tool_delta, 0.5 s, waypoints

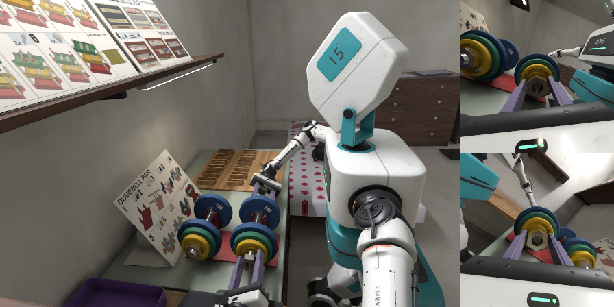R 62 595 866, -23 0 -97, -86 -47 20, 57. L -1 595 593, 22 0 97, 86 -47 -19, 57. Base. Camera 695, -4 40 92, 99 10 0

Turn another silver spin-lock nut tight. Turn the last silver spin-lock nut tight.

R500500502500501555478 L500500502500500555478 B500500500
